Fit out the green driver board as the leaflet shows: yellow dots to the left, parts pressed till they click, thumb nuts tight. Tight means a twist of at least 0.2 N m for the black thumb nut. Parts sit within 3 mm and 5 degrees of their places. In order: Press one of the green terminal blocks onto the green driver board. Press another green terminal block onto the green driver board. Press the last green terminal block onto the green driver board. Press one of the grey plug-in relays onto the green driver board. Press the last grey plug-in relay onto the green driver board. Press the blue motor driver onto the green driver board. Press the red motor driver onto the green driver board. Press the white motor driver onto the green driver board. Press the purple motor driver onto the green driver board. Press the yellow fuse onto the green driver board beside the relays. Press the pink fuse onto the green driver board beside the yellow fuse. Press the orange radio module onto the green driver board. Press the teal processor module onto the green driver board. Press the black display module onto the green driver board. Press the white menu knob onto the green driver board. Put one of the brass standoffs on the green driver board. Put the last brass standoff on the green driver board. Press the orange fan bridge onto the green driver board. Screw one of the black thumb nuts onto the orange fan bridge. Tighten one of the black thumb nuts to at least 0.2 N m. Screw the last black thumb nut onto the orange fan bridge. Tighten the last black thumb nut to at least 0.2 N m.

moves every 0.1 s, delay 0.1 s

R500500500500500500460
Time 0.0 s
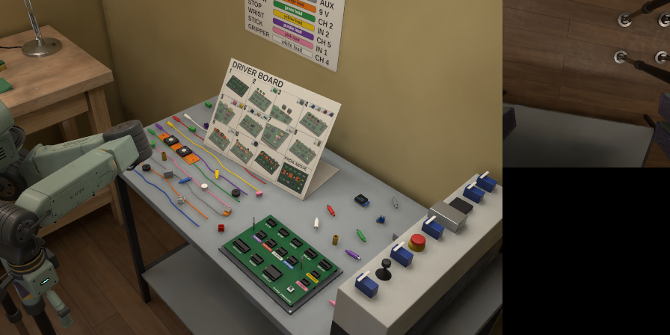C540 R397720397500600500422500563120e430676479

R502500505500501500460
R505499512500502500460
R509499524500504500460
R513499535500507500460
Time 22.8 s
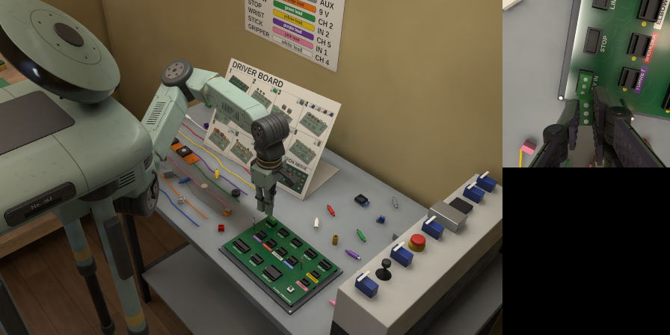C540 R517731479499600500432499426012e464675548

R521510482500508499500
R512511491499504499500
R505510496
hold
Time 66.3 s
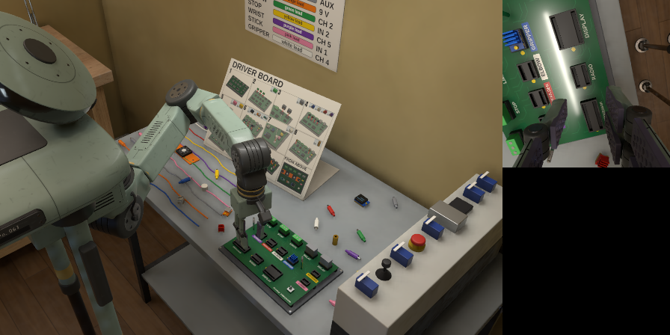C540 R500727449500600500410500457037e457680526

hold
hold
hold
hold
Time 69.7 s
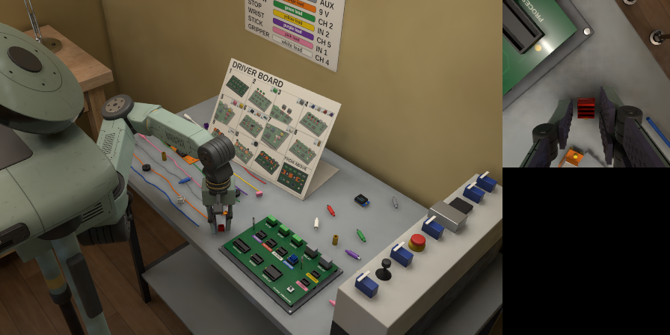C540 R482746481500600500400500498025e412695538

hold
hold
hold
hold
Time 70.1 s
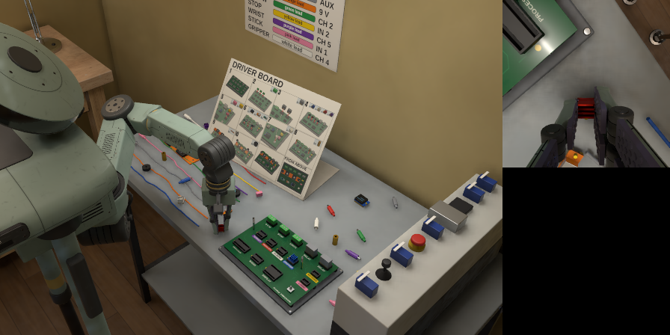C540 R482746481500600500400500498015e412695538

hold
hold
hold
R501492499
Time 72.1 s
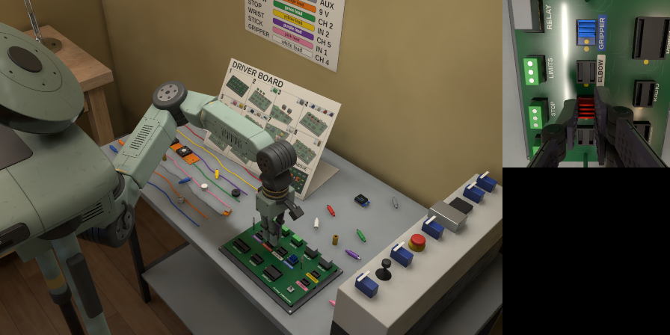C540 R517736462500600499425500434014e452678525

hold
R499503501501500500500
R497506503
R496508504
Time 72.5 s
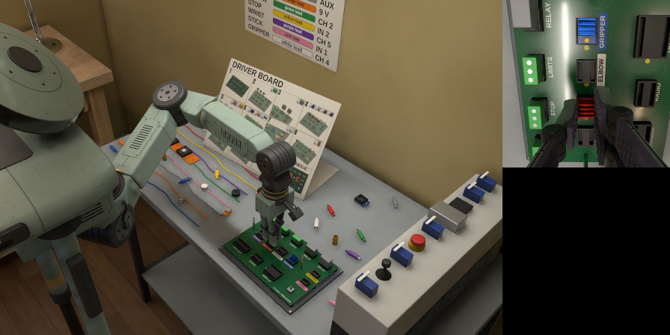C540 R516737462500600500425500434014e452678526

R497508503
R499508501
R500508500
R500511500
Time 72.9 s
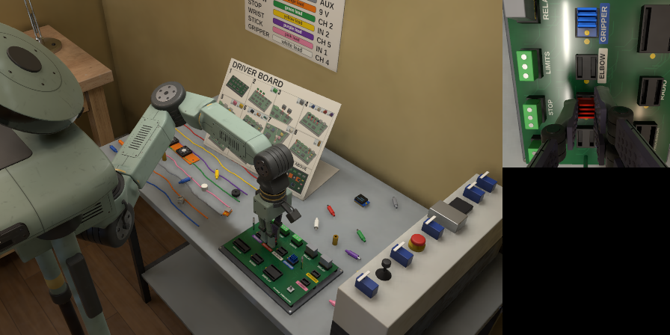C540 R516739463501600500425501434014e451679526

R500512500
R500511500
R500511500
hold
hold
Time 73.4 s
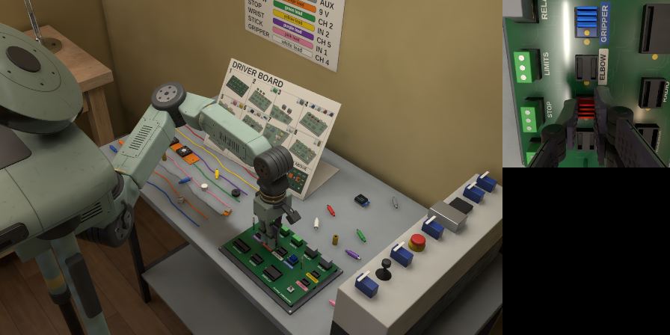C540 R516740463501600501425501434014e451679527

R500505500
R500499500
R500498500
hold
hold
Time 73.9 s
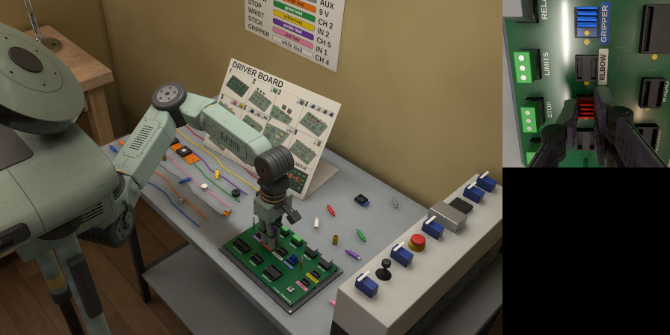C540 R516740463500600500425500434014e451679526

R500498500500500500510
R500498500500500500507
hold
hold
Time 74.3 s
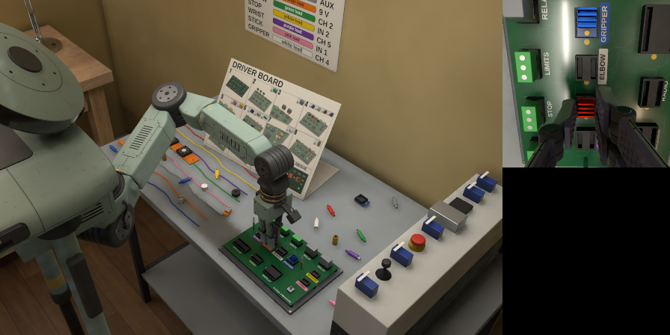C540 R516740463500600500425500434021e451679526

hold
hold
R500491500500500500515
R498480501500501500500
R489470506500503500500
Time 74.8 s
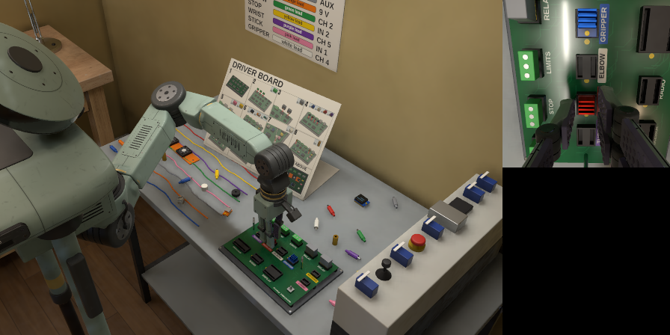C540 R516737463500600500425500434023e451678526

R478469514500506500500
R464482523500511500500
R451496531500516500500
R446504534500520501500
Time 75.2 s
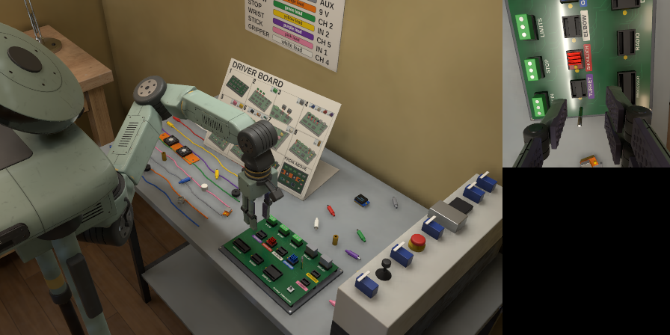C540 R501727473501600500415501447037e433678532

R445506535500522501500e433522510
R445507535500523501500e427517502
R444506535500523501500e422509492
R445505534500523501500e421503482
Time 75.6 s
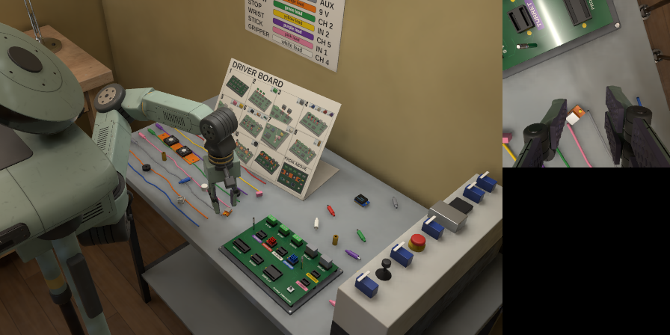C540 R482729487502600500404501473037e410685535

R446506534500522501500e422501473
R448506532500519502500e429503469
R451507530500516501500e439502464
R463511523500511501500e456506472
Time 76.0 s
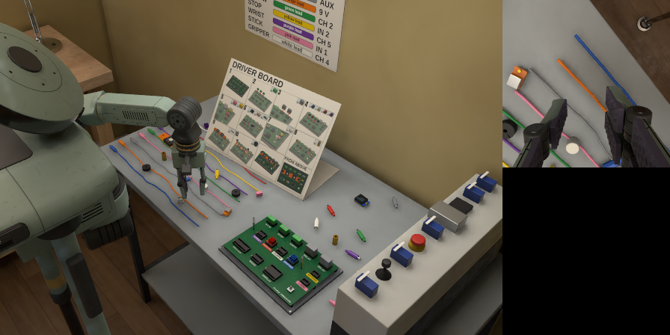C540 R460731502501600499400501503037e377687527

R476514514501507501500
R489514507
R496511503
R499506501
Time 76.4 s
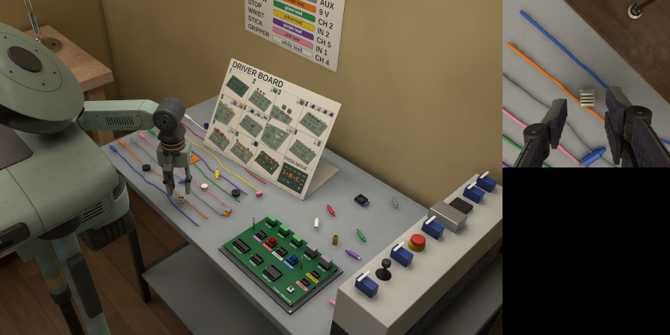C540 R451737508501600500401501512037e363692519

hold
hold
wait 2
R500508501500499500489
R500516502
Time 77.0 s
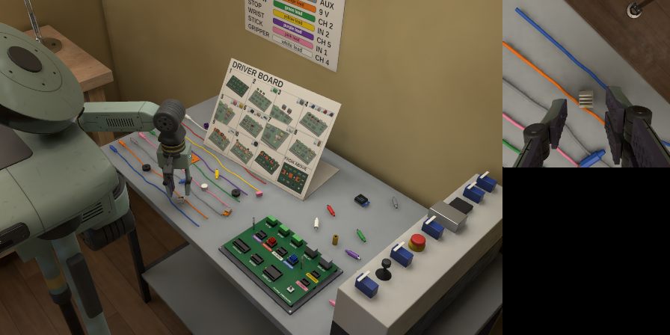C540 R451738508500600500401500512037e362692519

R500519502
R500517501
R500510500
hold
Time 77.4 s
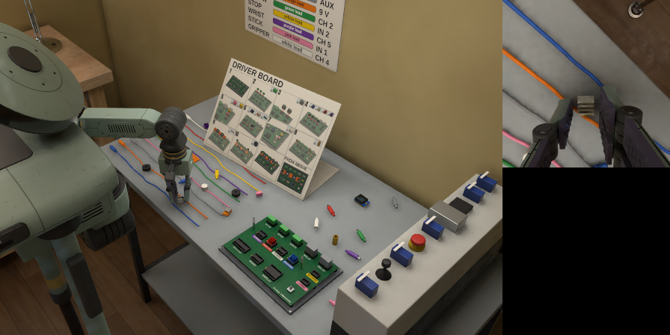C540 R451745509500600500401500511026e362696520

R500500500
R500500500500500500481
hold
hold
hold
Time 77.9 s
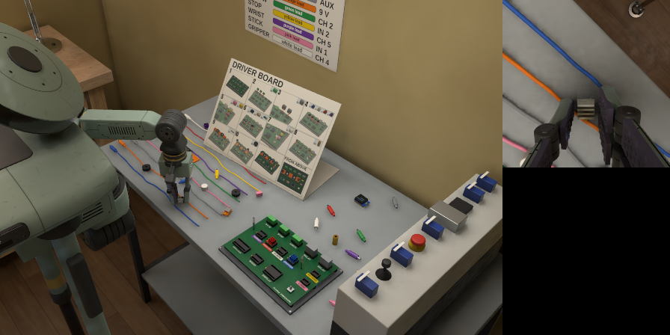C540 R451746509500600500401500511020e362696520

hold
hold
hold
hold
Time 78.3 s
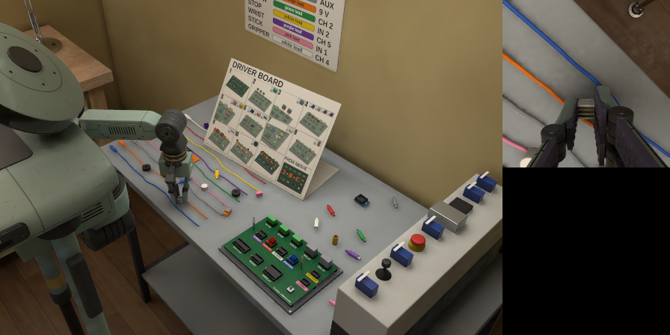C540 R451746509500600500401500511015e362696520

hold
hold
R501491499
R503480498500499500500
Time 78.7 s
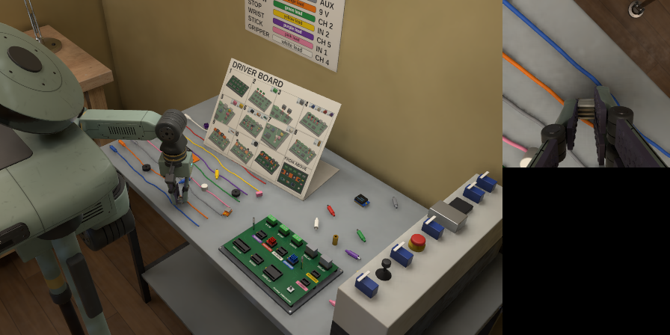C540 R451746509500600500401500511014e362696520

R512470492500497500500
R523465484500495500500
R536473475500491500500e542461516
R547485468499487500500e554458517
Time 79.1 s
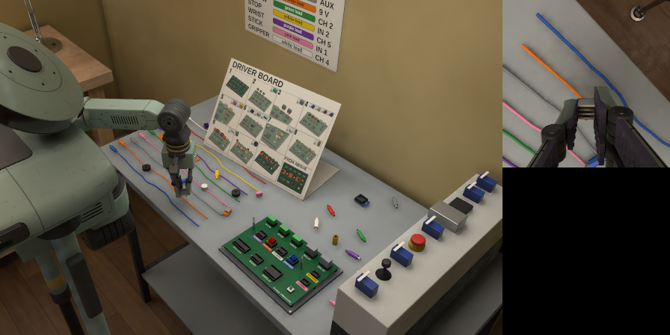C540 R456734505500600501400500507014e368688522

R552493465499483500500e564466519
R553495464499481499500e571484521
R553496464499481499500e574497520
R554497463499480499500e579504516
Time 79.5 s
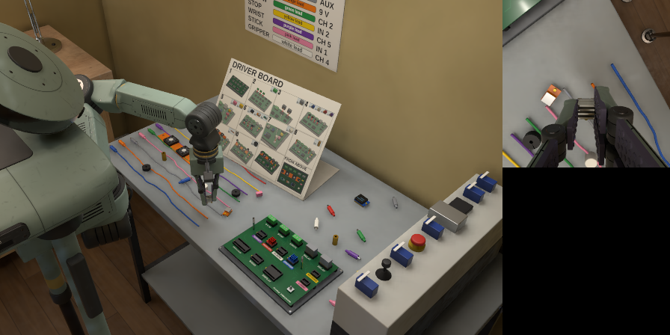C540 R476729490499600500401499484014e395674529

R555497463500479499500e581508510
R553497464500480499500e576504500
R553497463500481499500e575505492
R553498463500482499500e568499485
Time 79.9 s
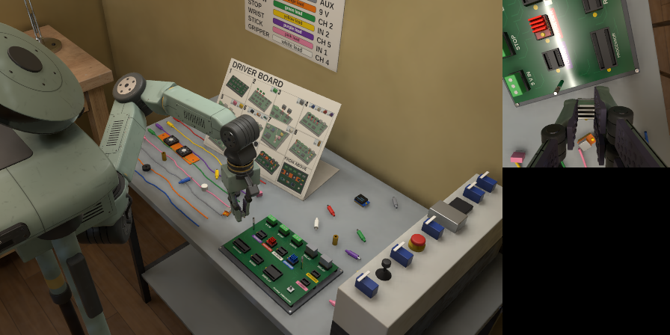C540 R498727474499600500410499456014e430675531

R551503465500484499500e560497480
R546508469500487499500e554508482
R531516479500492499500e538516489
R517521489e521516496
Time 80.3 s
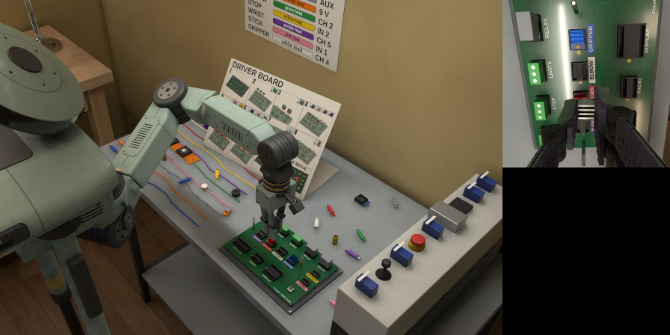C540 R519728458499600500423499437014e456676522

R507518496e507510500
R502513499
hold
R500502500
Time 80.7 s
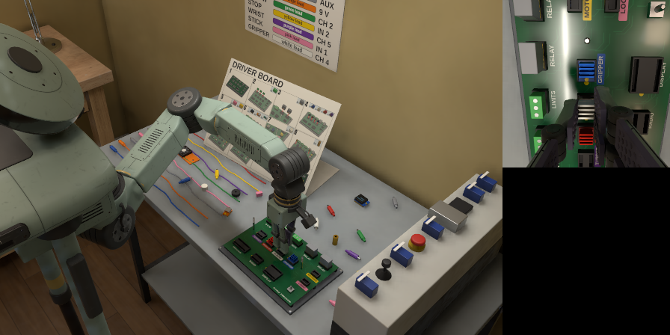C540 R523735455500600500425500434014e462680521

hold
hold
R499504501
R498507503500500499500
R497508504
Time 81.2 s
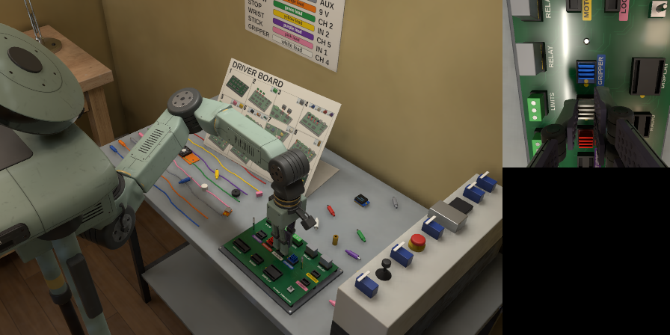C540 R523736455500600500425500434014e462681521

R497507503
R499507501
R501509500
R501511500
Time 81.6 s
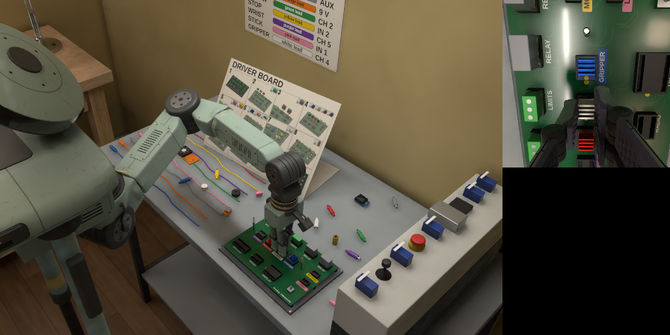C540 R522739456501600500425501434014e460682523

R501512500
R500511500
R500511500
hold
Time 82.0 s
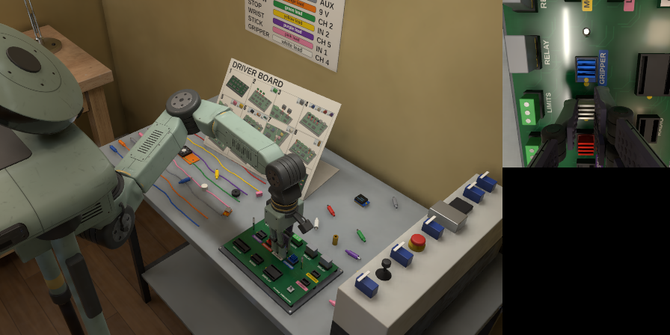C540 R522740456501600500425501434014e461682522

hold
R501505500
R501500500
R500499500
hold
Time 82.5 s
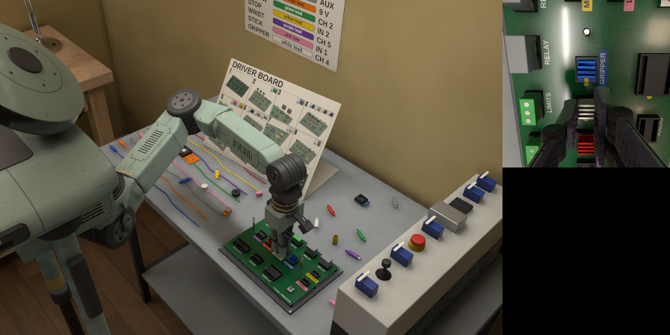C540 R522740456500600500425500434014e461682522

hold
R500499500500500500510
R500499500500500500507
hold
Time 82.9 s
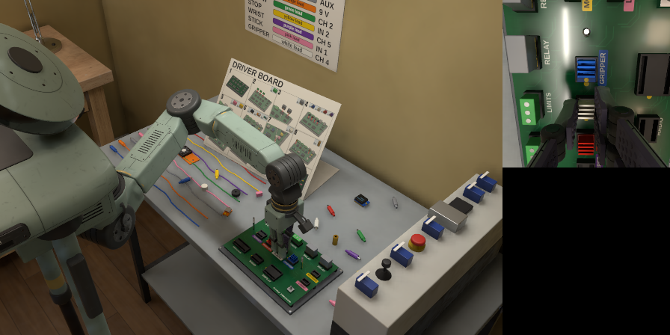C540 R522740456501600500425501434021e461682522

hold
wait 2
R500491500500500500515
R499480502
R493470510
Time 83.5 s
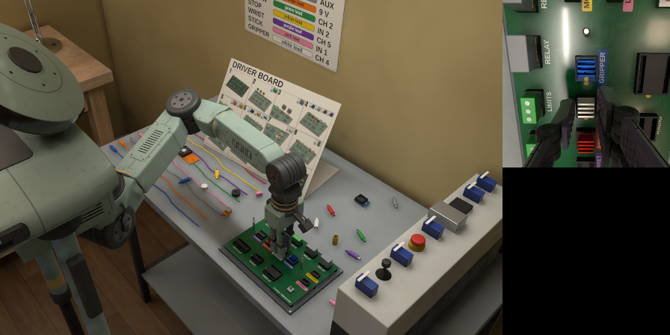C540 R522739456501600500425501434022e460681522

R485466520500501500500
R474477534500502500500
R465491545500503501500
R461500552500504501500
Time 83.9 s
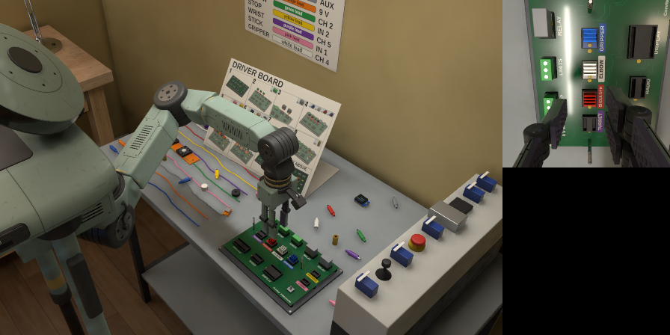C540 R516726464502600500424501435036e450677526

R461502552500504501500
R461502552500504501500e440513512
R461502552500504501500e437503504
R461502551501505501500e440503499
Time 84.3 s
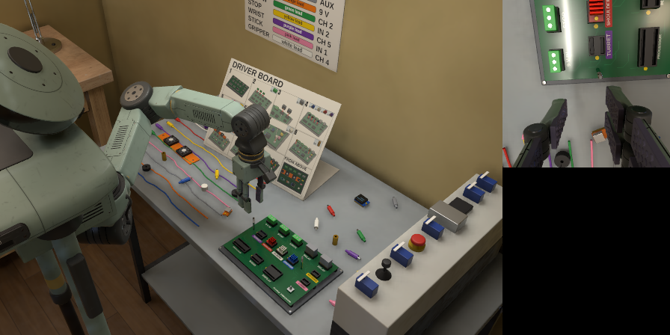C540 R499726490501600499420500440036e419683535

R461502552501505501500e440498493
R462501551500505501500e446499490
R461501552500505501500e448499487
R461502551501505500500e453500485
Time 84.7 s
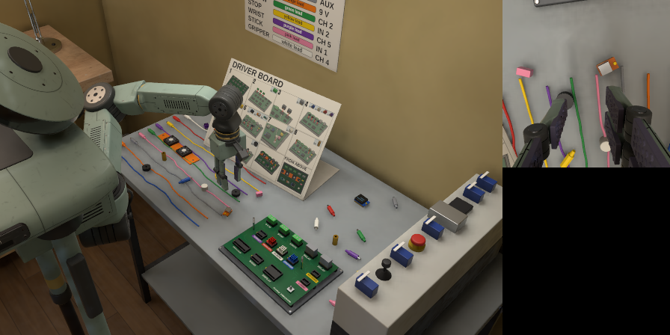C540 R486727510501600499416500446036e400684534

R462501551501505500500e461504486
R462501550500505501500e465496483
R462502551500505501500e470494483
R462501552501505500500
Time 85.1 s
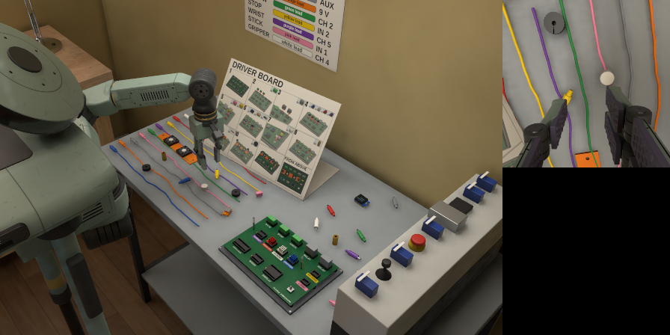C540 R470727532501600499412500452036e381684528

R462501552501505500500
R465502553501505501500e487498491
R469502555501505501500e495491494
R475502559501504500500e506497503
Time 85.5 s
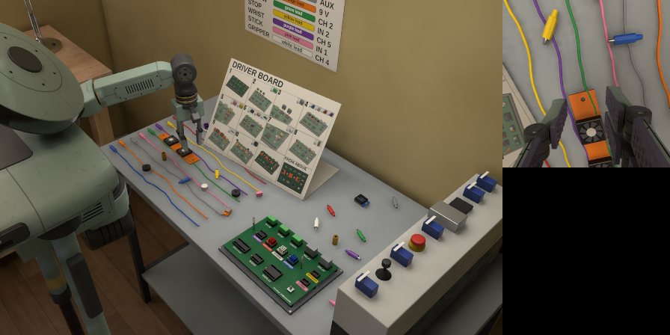C540 R455728555501600499409500459036e372685524

R486503560501504500500
R501505561501504501500
R517505558501504501500
R527506554501503500500
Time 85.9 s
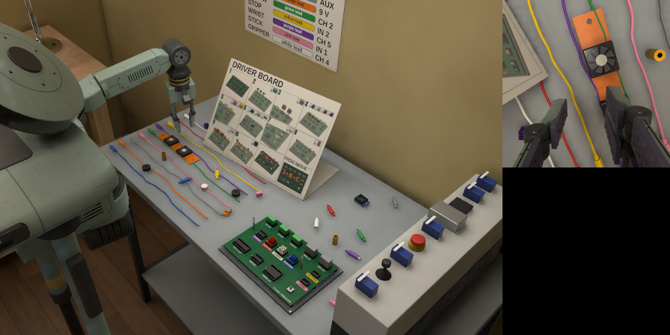C540 R449729581500600499406500465036e379685528

R531508548502503500500
R526513535
R519517522502501500500
R510516511
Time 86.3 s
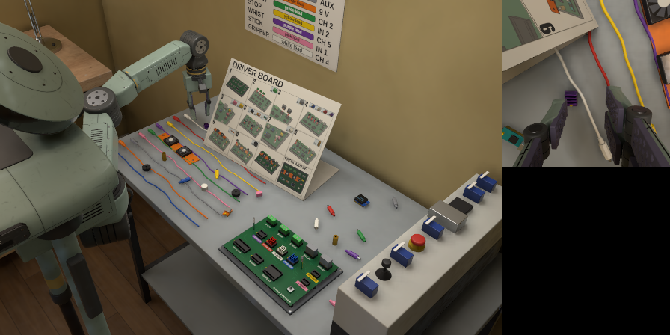C540 R461732601500600499405500469036e401688535

R506512504
R503507501
hold
hold
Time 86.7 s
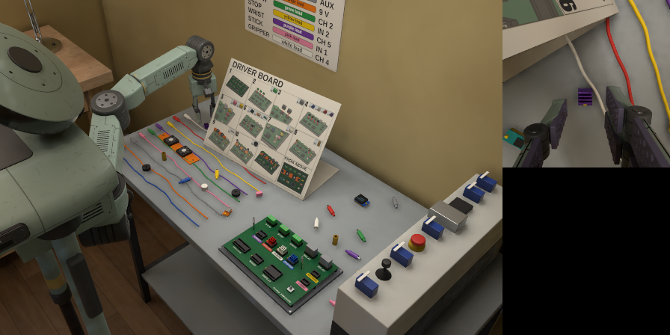C540 R463737603500600500405500469036e405691536

R501500500
R501501500500500500490
R501508500
R501515500500501501500
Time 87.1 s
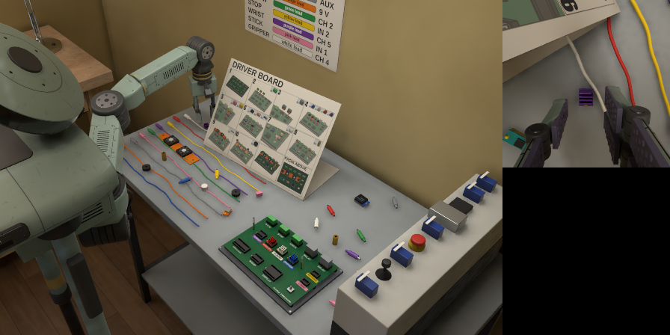C540 R464738604500600500405500469032e405691536

R501518500
R501517500
R500511500
hold
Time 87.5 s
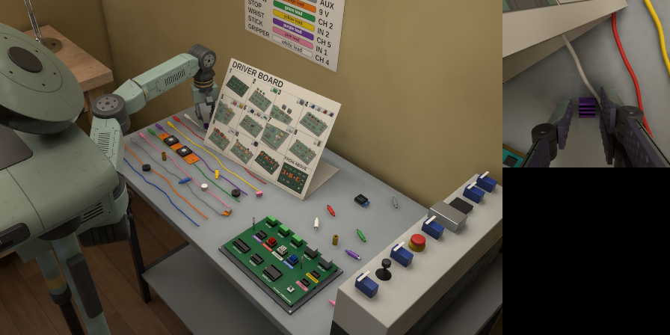C540 R464745603499600500405499470026e404694537

hold
R500500500500500500480
hold
hold
hold
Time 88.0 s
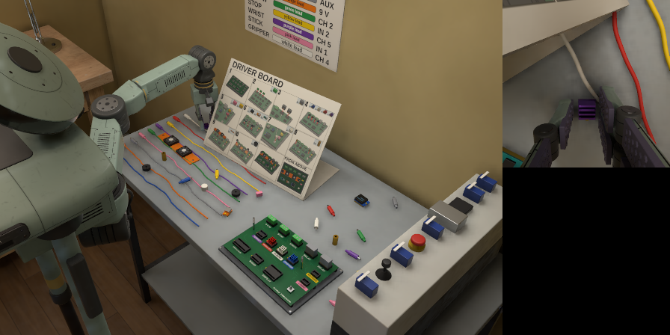C540 R464746603500600500405500470021e404694537

hold
hold
hold
hold
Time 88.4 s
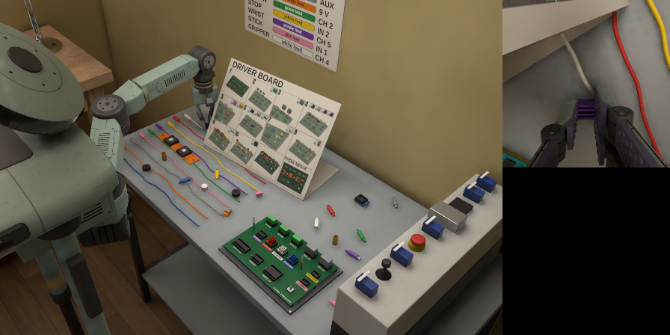C540 R464746603500600500405500470015e404694537

hold
hold
R500491500
R498480499
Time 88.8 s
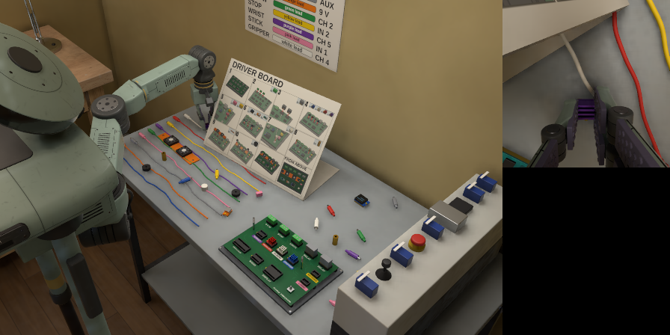C540 R464746603500600500405500470014e404694537

R491468496
R480463491500499500500
R467471480500498499500
R460483469500497499500
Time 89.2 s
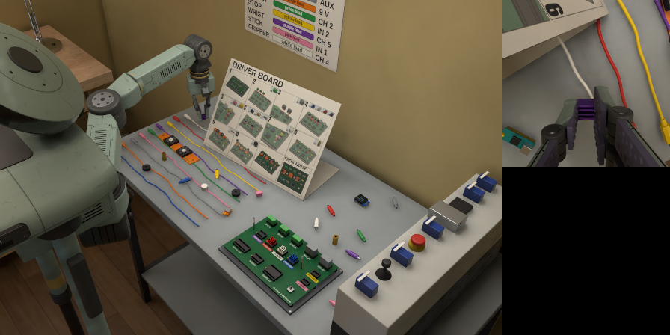C540 R460734602500600500405500470014e401688535

R475492455499496500500
R497495444498495500500
R514497441498495500500
R522498441498495500500
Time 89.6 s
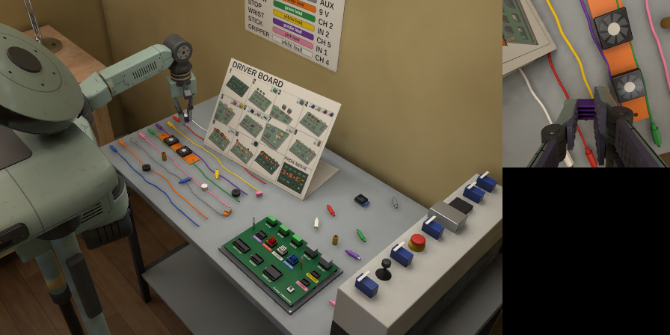C540 R449728585500600501407501464014e380685528

R527499442498495500500
R528499444499496500500
R527499448499497500500
R525499453499497499500
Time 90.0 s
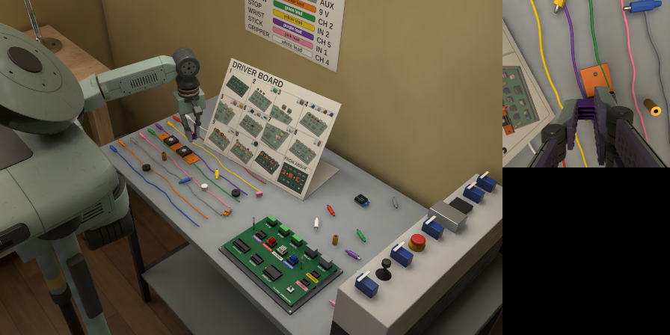C540 R458728560500600501409500458014e376682525

R520499464498498499500
R513499476498499500500
R507500488499499500500
hold
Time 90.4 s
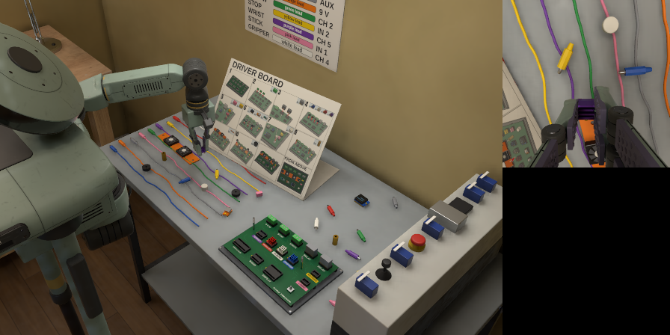C540 R465727544500600500411500455014e378679525

hold
R500500500
B501501500
B505506500
